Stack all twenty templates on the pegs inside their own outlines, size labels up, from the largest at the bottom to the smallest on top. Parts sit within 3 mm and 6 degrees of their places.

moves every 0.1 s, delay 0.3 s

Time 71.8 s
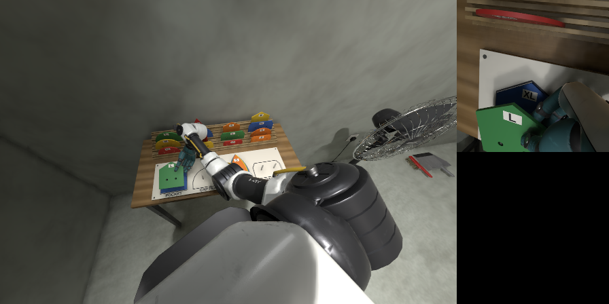C555 R437668342455531416487590541000t516540624i522554626m503553625r488551622l472549609e503616301 E463555

R500505498505500501500
hold
R500500499
hold
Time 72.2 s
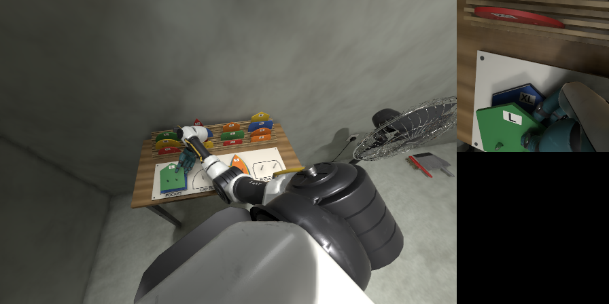C555 R437671341455536419485587547000t516540624i522554626m503553625r488551622l472549609e503618299 E463555

hold
hold
Rt499521491i498484493m501494497r500499499
Rt500501500i500499500m500499500r500499500
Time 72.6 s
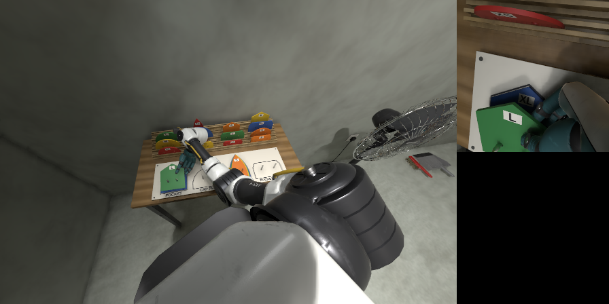C555 R437672341454537419485586548000t516540624i522554626m503553625r488551622l472549609e503618299 E463555

Rt500498500i500502500m500502500r500502500l500502500
Rt500496500i501504500m500504500r500504500l499504500
Rt499491500i500510499m500510500r501508499l499514501
Rt499490500i500511498r500509500
Rt499495500i499509498m500509501r500506500l501511500
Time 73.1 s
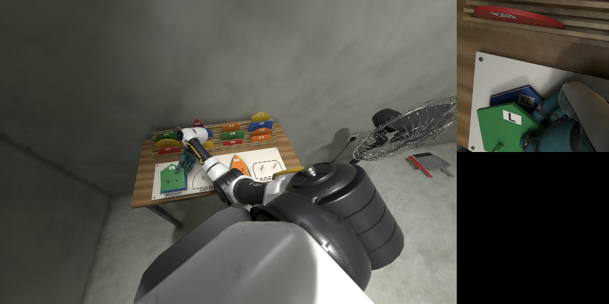C555 R437672341454537419485586548002t516538624i521556627m503554625r488552622l472550609e503618299 E463555

Ri499501499m501508501r499508501l501506500
R504500507i500497500m501507501r499508501
R513500521m501507501r499509501
R517496528501500500500r499509501
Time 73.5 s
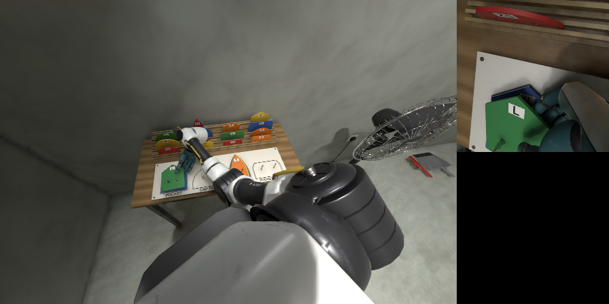C555 R437671342454538419485586549019t515530624i521567625m504560624r488559621l472564609e503618299 E463555

R514490523502501501500i500498500m500504501
R506476514505502503500m500499500r500499500
R501464504508503505500m500497500r500496500
R499453501512505507500m499496500
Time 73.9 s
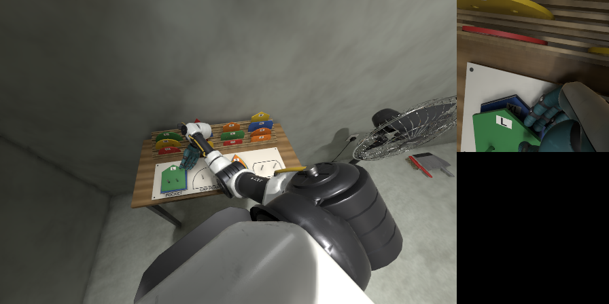C555 R442670350454539420485585550020t515530624i521564625m505567625r487568622l472566610e506615305 E463555

R499446503514506508500
R502444511515506509500
R508447521516506510500
R514454530517507510500
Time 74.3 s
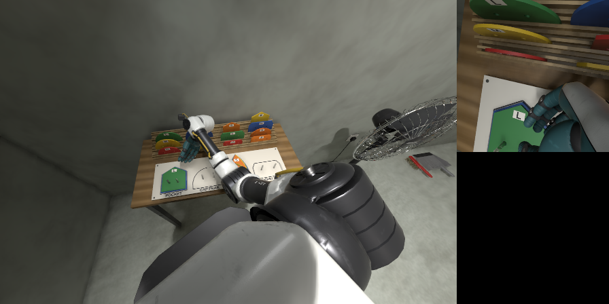C555 R442654353446546430482575563018t515530624i521563625m504564626r487564622l472566610e511620299 E463555

R517460537517507510500
R520468541516506510500
R521475545516506510500
R523482548517507510500
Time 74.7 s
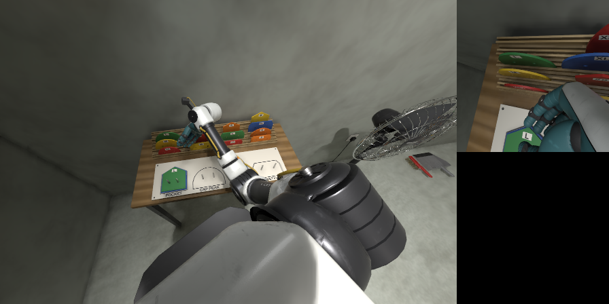C555 R446635365433552447480556580018t515530624i521563625m504563625r487564622l472566610e519621302 E463555

R522489549517508510500
R522498546517508510500
R522508542517507510500
R522517536517507510500
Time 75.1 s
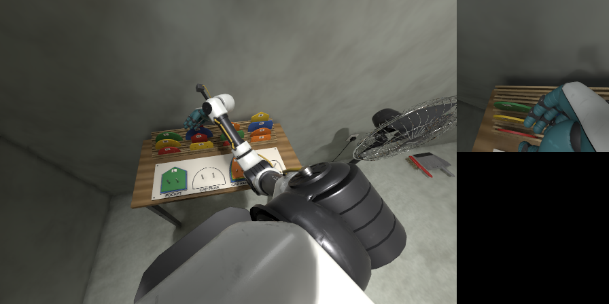C555 R453628382424553463481536591018t515530624i521563625m504563625r487564622l472566610e529619307 E463555

R521525530517507510500
R517531522515507509500
R510534513512507507500
R500529505508505504500
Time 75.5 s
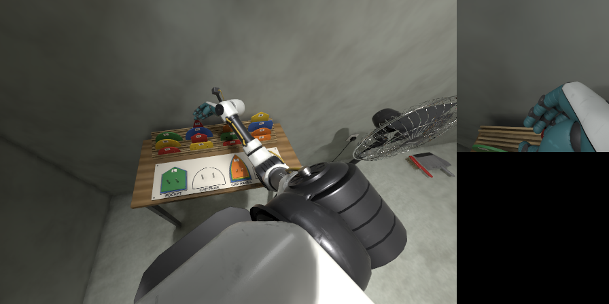C555 R462633401413547484487509599018t515530624i521563625m504563625r487564622l472566610e539617310 E463555

R491522499504502502500
R486513497502501501500
R487509497
R491505497
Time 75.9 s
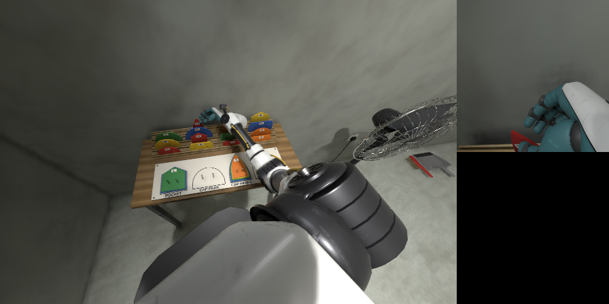C555 R463645406409542495492496600018t515530624i521563625m504563625r487564622l472566610e538619308 E463555

hold
hold
hold
Rt500504500i500496500m500494500r500495500l500494500
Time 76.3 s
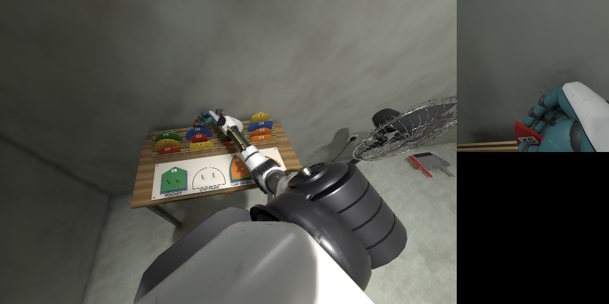C555 R460648405409542496493495600018t515530624i521563625m504563625r487564622l472566610e535619308 E463555

hold
Rt500504500i500496500m500494500r501495500l501494500
Rt500504500i500496500m500494499r501495500l501494500
Rt500504500i500496500m500494500r500495500l500494500
Rt500504500i500496500m500494500r500495500l500494500
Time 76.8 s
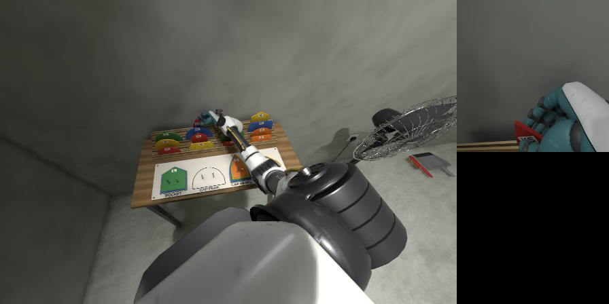C555 R460648405409542496493495600010t515533624i521560625m504558626r487560622l472561610e535619308 E463555

Rt500501500i500495500m501500500r500495500
Rt500499500i500495500r500496500
R500493499504498500500t501508498i499497499m501496498r500495499l500496499
R500484499510495500500t503526490i499490495m500491497
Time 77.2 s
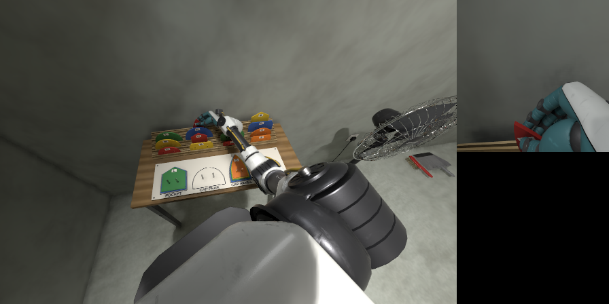C555 R460648405409542496493495600003t515536625i521555625m503553626r488554622l472553610e535619308 E463555

R501470501511495501500t505540479i498483491m500487495r501495498
R504458505504497500500t506542475i498479488m501487493r501494497
R508449508496499499500i497477488m502486493
R513444511490501499500m503486492
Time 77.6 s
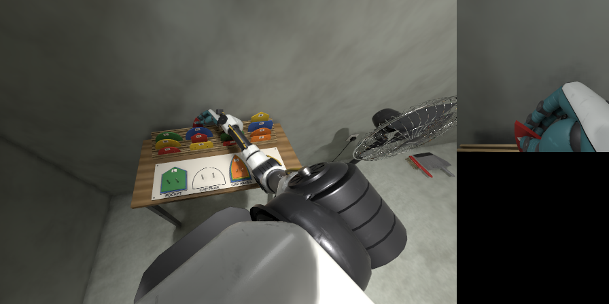C555 R460643406409542495488486598000t516539624i522554625m503552626r487551622l472550609e537618309 E463555

R518447507486501499500t504540476i497476487
R524453500484500498500i497475487r501497499
R529465489482500497500
R533476478480500497500
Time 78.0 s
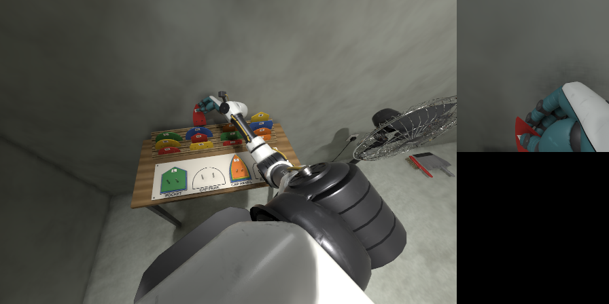C555 R465623409410542491488497599000t517540624i521554625m504551625r487549621l472549609e542614314 E463555

R535489469479499497500t503539477
R536499464479498497500
R536508461479498497500
R536516460479498497500
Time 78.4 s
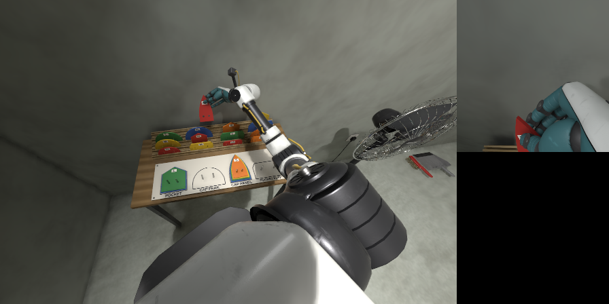C555 R478613402412542480489524597000t517540624i521555626m504551625r488549621l472549609e558608316 E463555

R535523461480498497500
R534529462480498496500
R532534464479499496500
R529538466479499496500t502539477i498474486m502485491r500498499
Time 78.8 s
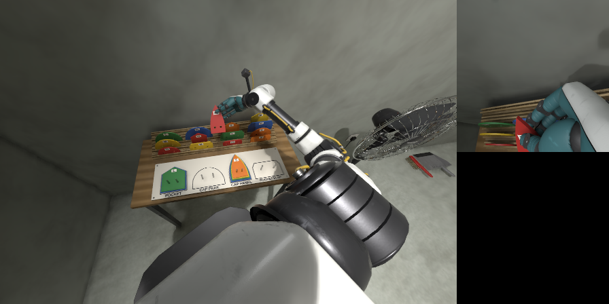C555 R492619386414538467489550586000t517540624i521555626m504551625r488549621l472549609e582595312 E463555

R527541469480500496500
R525543472480500496500
R522543476480500496500
R518543479480499497500t501538477
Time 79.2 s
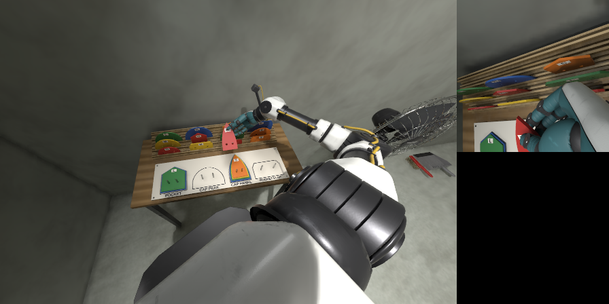C555 R503632374416533457491570570000t517540624i521555625m503551625r488549621l472549609e591585310 E463555

R513540483483499497500
R509534488487500497500
R505527492492500498500
R502521495496500499500
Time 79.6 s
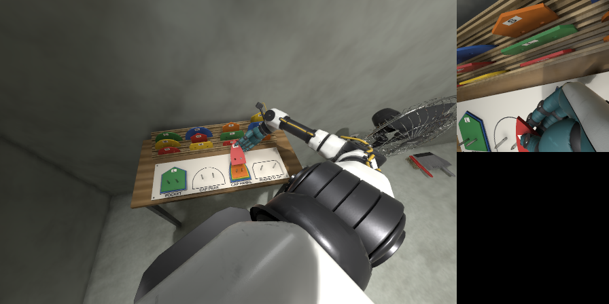C555 R512651364417522448495589546000t516540624i521555625m503551625r488549621l472549609e588595305 E463555

R500514498
hold
hold
R499498499500500499500t500538478m503484490
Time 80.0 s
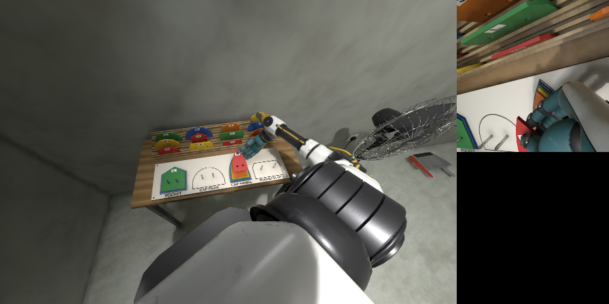C555 R514660362417519447496592539000t516540624i521555625m503551625r488549621l472549609e583601304 E463555

hold
hold
hold
hold
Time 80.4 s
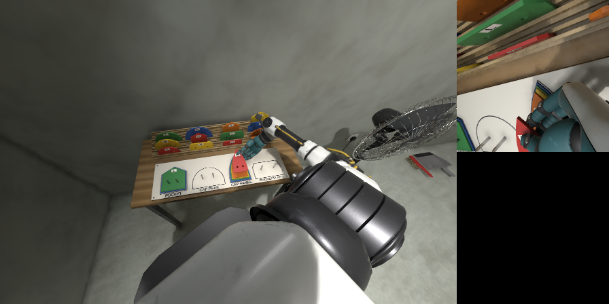C555 R514661362418520447497592539000t516540624i521554625m503551625r488549621l472549609e582603304 E463555

R499498500
hold
R499499500
R499499500
Rt499538478r500499500
hold
R499498499501500500500
R499499498504500502500
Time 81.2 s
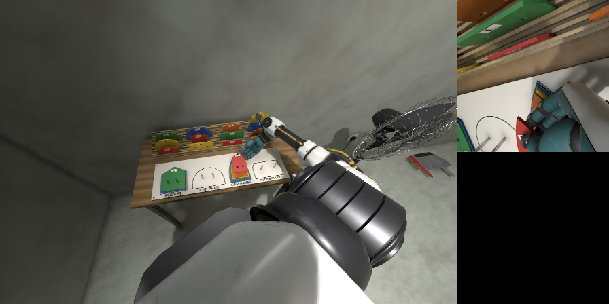C555 R514661362418520447497592539000t516540624i521554625m503551625r488549621l472549609e582603304 E463555

R500499498507500503500
R500500498508500503500
R500500498508500503500
R500503498506500502500
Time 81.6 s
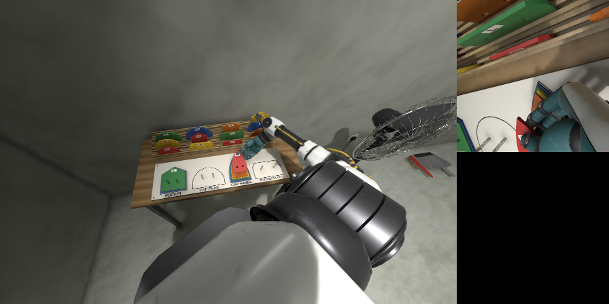C555 R514661362418520447496591541000t516540624i521554625m503551625r487549621l472549609e583602303 E463555

R500505499t498538479r501498499
R499507499
R499506500
R499505499503500500500
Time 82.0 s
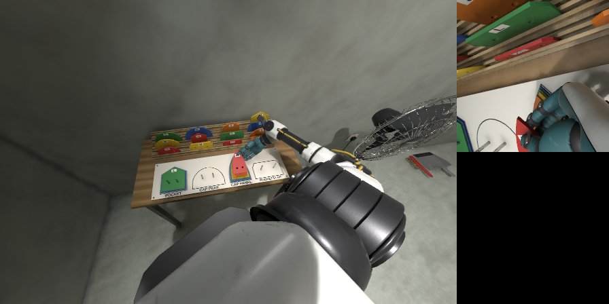C555 R514663362417522449492586551000t516540624i521554625m503551625r487549621l472549609e585601301 E463555

R499502498506500501500
R499501497507500501500
R500500498507500501500t498538478m502483489
R500501498
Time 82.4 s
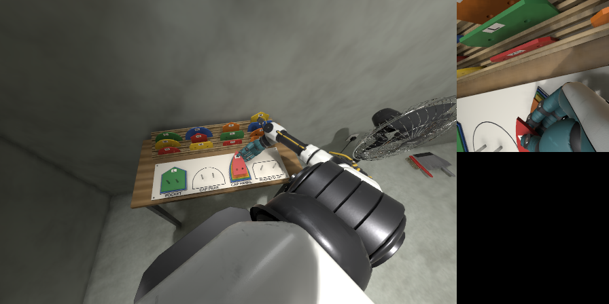C555 R514665361417523450492585552000t515540624i521554625m503551625r488549621l472549609e584603301 E463555

hold
hold
hold
Rt497529485i499479490m501487493r499500500
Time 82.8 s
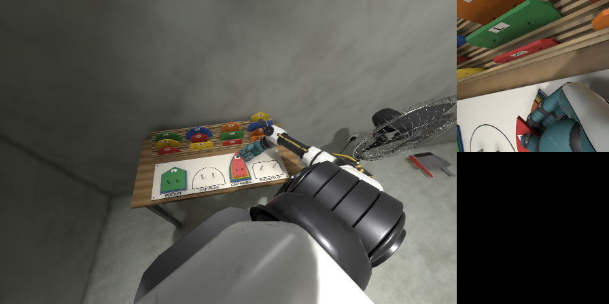C555 R514666361416526452491580559000t516540624i521555626m504551625r488549621l472549609e586602299 E463555

Rt498511496i500493497m500496498r499500500
Rt500499500i500501500m500501500r500501500l500501500
Rt500497500i500503500m500503500r501503500l500504500
Rt499495500i500504500m500505500r501506500l500505500
Rt498490500i500508499m500512500r500514501l499512501
Rl500511500
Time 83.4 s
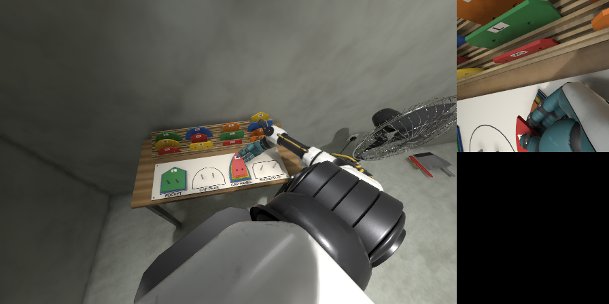C555 R514666361416526452491580559001t517539624i521557626m504552626r488549621l472550609e586602299 E463555

Rt499496500i500504500m500507500
Rm500501500l501506500
hold
R501498502
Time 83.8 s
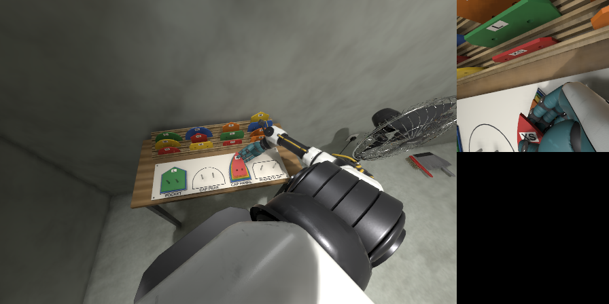C555 R514666361416526452491580559017t516530624i521564625m504562626r488561622l472560609e586602299 E463555

R510497513
R521495526502500500500
R528489533507499498500
R529482535513498495500i500499500
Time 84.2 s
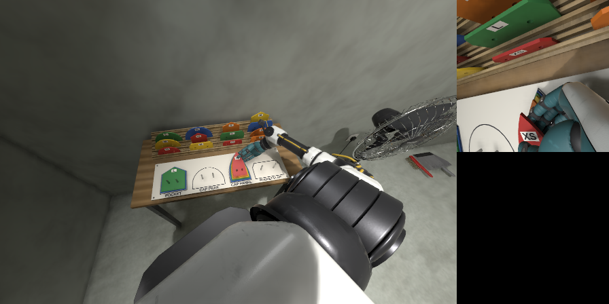C555 R514666361416526452491580559019t515530624i521565626m504563626r488563622l473566609e586602299 E463555

R526476533517497494500
R523472530518497494500
R521469529519498494500
R520467530519498494500
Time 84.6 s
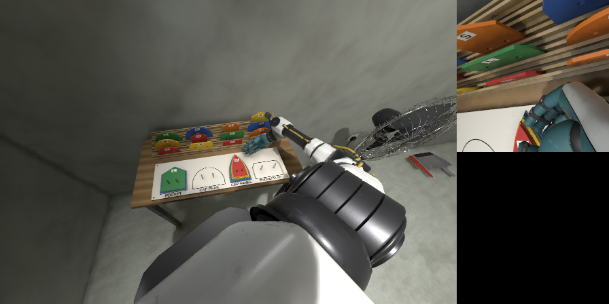C555 R526662375418535454493573568018t515530624i521564626m504563626r488563622l473566609e586596306 E463555

R520465532519497493500
R521465534518497494500
R522467536518497494500
R524471537519497494500
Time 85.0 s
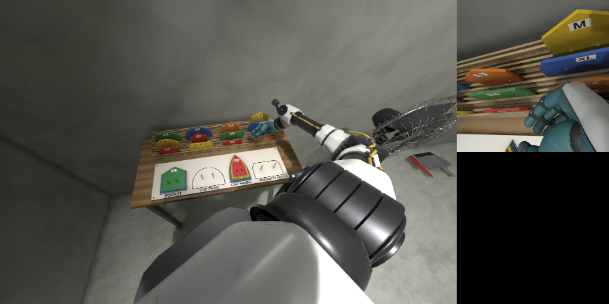C555 R534652386423550461495556582018t515530624i521564626m504563626r488563622l473566609e591587309 E463555

R526477537519497494500
R527483537519497494500
R523491533518497494500
R519497529518497494500
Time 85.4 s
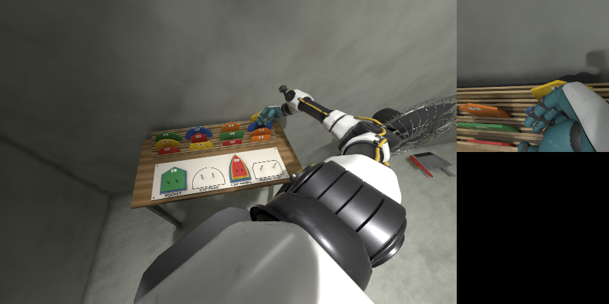C555 R545639403430567475495531595018t515530624i521564626m504563626r488563622l473566609e591579314 E463555

R512505522518497494500
R506512516517497494500
R499520508513498495500
R494523502508499497500
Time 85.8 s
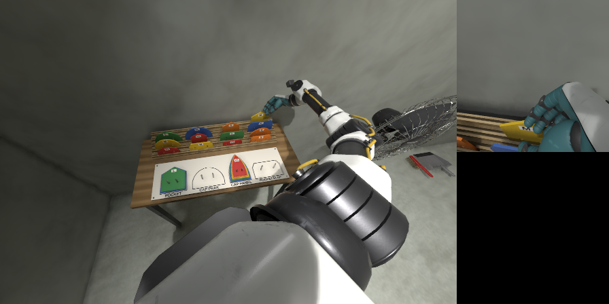C555 R554637417437577490492507599018t515530624i521564626m504563626r488563622l473566609e584584319 E463555

R491522499
R492518498
R493514497
R494510497
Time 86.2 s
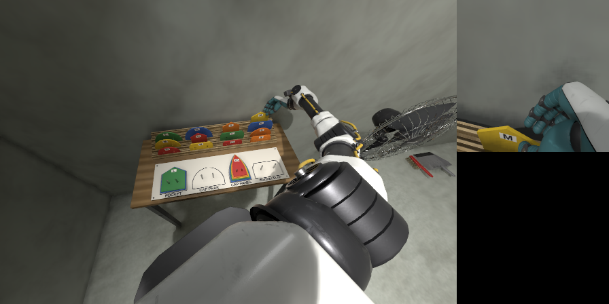C555 R555645421442581500489492599018t515530624i521564626m504563626r488563622l473566609e580588319 E463555

R496505497
hold
hold
hold
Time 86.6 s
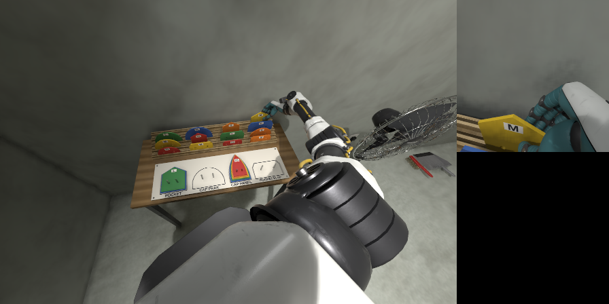C555 R552652421442581500489491599018t515530624i521564626m504563626r488563622l473566609e575592320 E463555

hold
hold
R499496497
hold
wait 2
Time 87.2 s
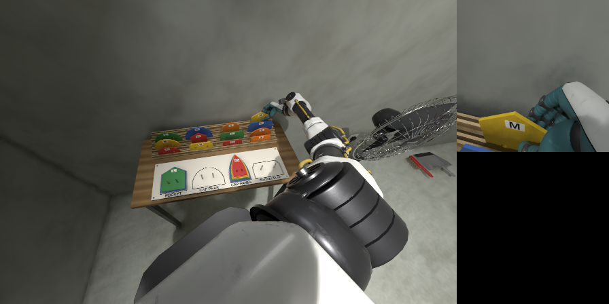C555 R552652421442581500489491599018t515530624i521564626m504563626r488563622l473566609e575592320 E463555

Rt500504500i500494500m500494500r500494500l500495500
R499498498
Rt500504500i500494500m500494500r500494499l500495500
Rt500504500i500493499m500494499r500494499l500495500
Rt500504500i500494500m500494500r500494500l500495500
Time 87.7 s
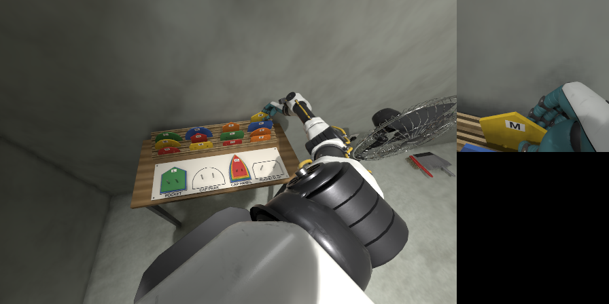C555 R552652421442581500489491599011t515533624i521560626m504559626r488559622l472562609e576592320 E463555

Rt500504500i500494500m500494500l500495500
Rt500501500i500499500m501500500r500494500l500493500
Rt502517494i500492496m501497497r500497499
Rt504533484i499485492m501493495r501495498
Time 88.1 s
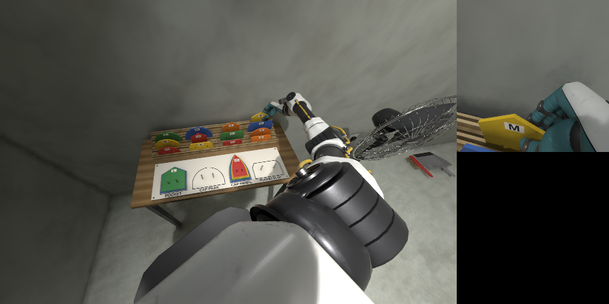C555 R552652421442581500489491599003t515535625i521554626m504554626r488554622l472557609e576592320 E463555

Rt506542475i499480489m500489494r501493496
R499496498501499500500t506539476
R499488498504494500500t506539477i499478488m501488494r501492496l500498500
R499478498508489500500
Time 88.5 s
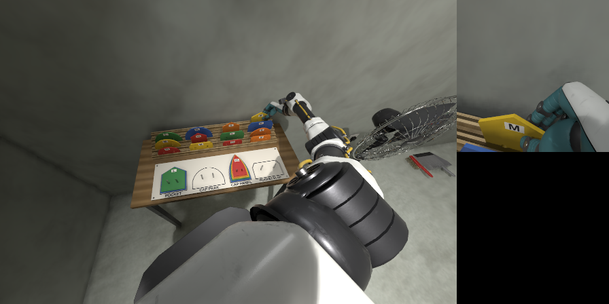C555 R552652421442581500489491599000t515538624i520552625m504553625r488553622l472551609e576592320 E463555

R494465498507491499500i499476488
R488456498r501495498
R477452495498498499500
R468451493496498498500
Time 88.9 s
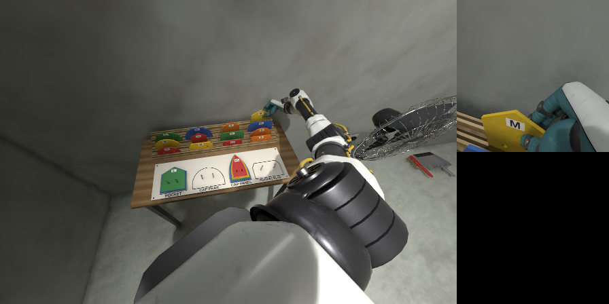C555 R551645421442582501478484596000t517539623i521553625m506551624r488549620l472549609e578589320 E463555

R460457490494498498500
R456463486492498498500t502538477i498475486
R453472480488498497500
R452481474486498497500
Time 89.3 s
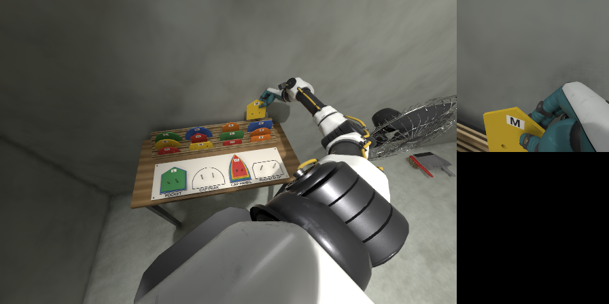C555 R540627419444583495475489596000t518540623i521554626m506551624r488549621l472549609e585583318 E463555

R451491470484498497500
R453497468483498497500
R454503467482498497500
R455506466483498497500
